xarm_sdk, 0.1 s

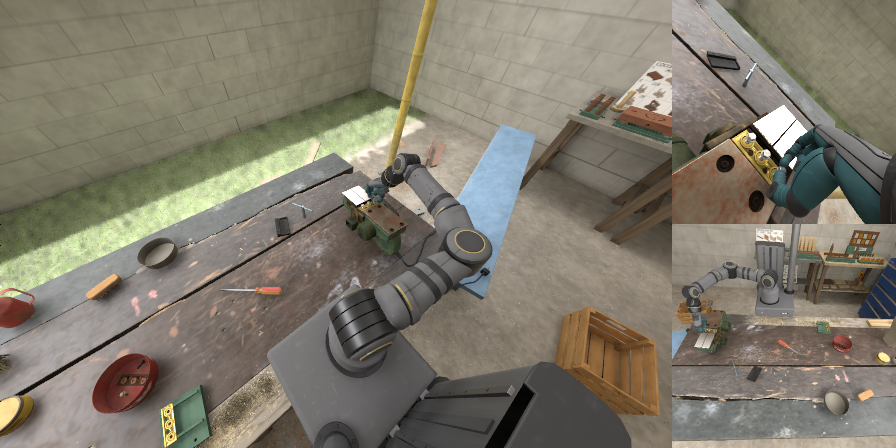R 383 -377 945, -15 7 -99, 99 1 -15, 1, tips 15 28 90, 15 47 91, 5 37 57. Base. Head -38 52. Camera -2 110 1562, 49 -39 -78, -62 -78 0
arm.set_servo_cartesian([382.7, -377.3, 945.0, -171.6, -3.8, 89.8])
arm.set_gripper_position(12)
arm.move_thumb(15.0, 28.3, 89.9)
arm.move_index(15.4, 47.2, 91.5)
arm.move_middle(5.3, 36.9, 56.6)
base.move(0.0, 0.0, 0.0)
head.move(-38.3, 51.5)

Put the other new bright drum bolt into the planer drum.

arm.set_servo_cartesian([382.8, -376.9, 943.7, -171.6, -3.8, 89.8])
arm.set_gripper_position(0)
arm.move_thumb(14.9, 30.7, 89.1)
arm.move_index(15.5, 44.7, 90.6)
arm.move_middle(5.2, 36.9, 57.0)
head.move(-38.2, 51.5)
